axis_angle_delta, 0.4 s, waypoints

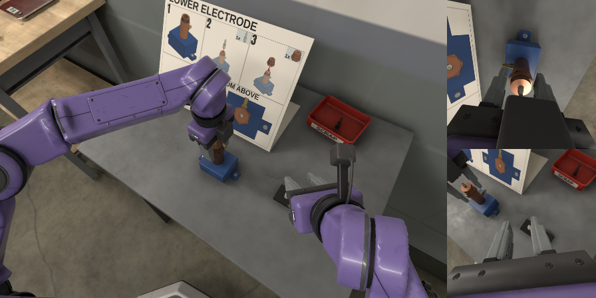R 513 -198 182, 56 41 -72, 59 -81 0, 31. L 555 10 103, 0 0 -100, -98 18 0, 46. Base. Camera 293 -186 636, 43 29 -86, 46 -89 -7

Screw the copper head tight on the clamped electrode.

right position: 0.0 0.0 0.0
left position: -0.1 0.0 0.0; rotation: 0.01 0.00 1.00 3.0; gripper: 0.6
base: 0.0 0.0 0.0
